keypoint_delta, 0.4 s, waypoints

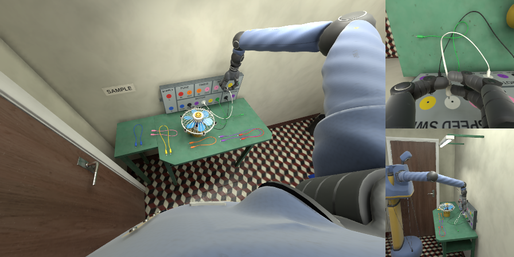R 276 637 864, -2 100 7, -98 0 -19, 0, tips 0 -14 158, 15 4 159, -15 12 159. Base. Head -12 53. Camera 851, 0 80 60, 100 0 0

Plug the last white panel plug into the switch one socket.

R494508502499500504499500503t500511493i500492494m500490495 B500500500
